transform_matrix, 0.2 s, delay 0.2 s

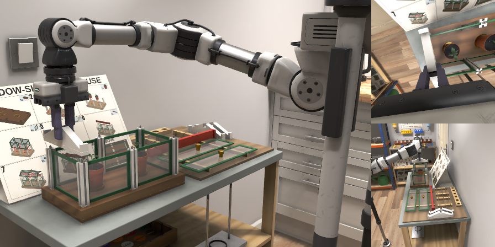R 622 461 187, 0 0 -100, -4 -100 0, 18. Base. Camera -202 957 446, 65 -72 -25, -74 -67 1
matrix: 0.999 -0.043 0.001 0.622 -0.043 -0.999 0.003 0.461 0.001 -0.003 -1.000 0.187; gripper: 0.018
base: 0.000 0.000 0.000

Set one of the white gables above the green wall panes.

matrix: 0.999 -0.043 0.003 0.622 -0.042 -0.999 -0.006 0.461 0.003 0.005 -1.000 0.171; gripper: 0.000
